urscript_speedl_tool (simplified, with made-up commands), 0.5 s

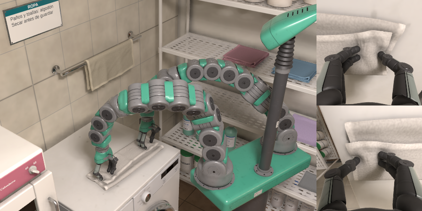R -61 1177 1531, -1 100 -1, -63 -2 -78, 42, tips 0 -30 145, 12 28 146, -12 29 146. L -246 1178 1302, 1 100 1, -63 2 -78, 40, tips 0 29 145, 12 -29 147, -12 -29 147. Camera 2051, 0 53 85, 100 0 0

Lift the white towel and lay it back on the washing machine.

right: speedl(in_tool([0.001, 0.007, 0.001, 0.00, 0.00, 0.00]), a=5)
right: rq_move(220)
right: set_thumb([0.000, 0.010, 0.000])
right: set_index([0.000, -0.008, 0.001])
right: set_middle([0.000, -0.008, 0.000])
left: speedl(in_tool([0.000, -0.008, 0.000, 0.00, 0.00, 0.00]), a=5)
left: rq_move(205)
left: set_thumb([0.000, -0.012, 0.000])
left: set_index([0.000, 0.010, 0.000])
left: set_middle([0.000, 0.008, 0.000])
